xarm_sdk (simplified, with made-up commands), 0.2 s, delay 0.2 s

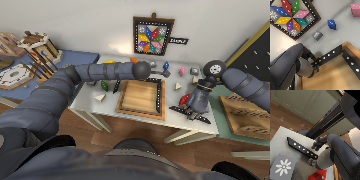R 338 -245 31, 0 0 -100, -96 28 0, 32, tips 15 23 125, 24 70 126, 7 71 125, -10 40 66, -21 39 60. L 517 6 46, 10 0 -99, -99 1 -10, 5, tips 15 -34 124, 15 -63 125, 6 -45 63, -10 -43 56, -22 -42 51. Base. Camera 121 10 491, 56 8 -83, 14 -99 0
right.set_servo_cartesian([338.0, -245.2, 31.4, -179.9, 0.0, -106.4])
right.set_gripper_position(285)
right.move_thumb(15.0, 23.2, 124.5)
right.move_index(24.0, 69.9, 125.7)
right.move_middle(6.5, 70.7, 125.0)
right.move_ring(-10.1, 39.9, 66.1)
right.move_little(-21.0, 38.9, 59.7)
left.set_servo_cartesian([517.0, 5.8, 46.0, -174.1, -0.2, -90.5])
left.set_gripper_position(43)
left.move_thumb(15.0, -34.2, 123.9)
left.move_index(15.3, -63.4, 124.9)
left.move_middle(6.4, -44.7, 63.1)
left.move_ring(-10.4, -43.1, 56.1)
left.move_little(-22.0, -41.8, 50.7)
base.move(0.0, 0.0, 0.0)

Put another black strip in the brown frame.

right.set_servo_cartesian([337.2, -244.5, 19.0, -179.9, 0.0, -106.5])
right.set_gripper_position(157)
right.move_thumb(15.0, 29.8, 124.5)
right.move_index(24.0, 60.3, 125.7)
right.move_middle(6.5, 64.3, 125.0)
right.move_ring(-10.1, 39.9, 66.3)
right.move_little(-20.6, 39.0, 59.7)
left.set_servo_cartesian([516.0, 5.7, 36.0, -174.1, 0.0, -91.2])
left.set_gripper_position(0)
left.move_thumb(16.0, -44.3, 120.8)
left.move_index(16.9, -53.1, 122.0)
left.move_middle(6.3, -44.2, 63.7)
left.move_ring(-10.7, -42.6, 55.9)
left.move_little(-21.6, -41.8, 50.6)
base.move(-0.1, 0.0, 0.0)
